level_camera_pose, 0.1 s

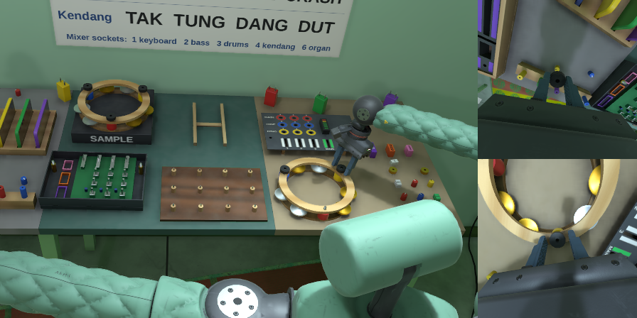R 428 1116 1226, -17 98 -13, -62 0 78, 42. L -637 1033 1103, -1 100 1, 95 1 31, 28. Base. Camera 1166, 7 67 74, 100 -10 0
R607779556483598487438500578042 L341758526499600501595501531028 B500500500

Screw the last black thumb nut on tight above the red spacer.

R607779557 L356758525500600500596500529020
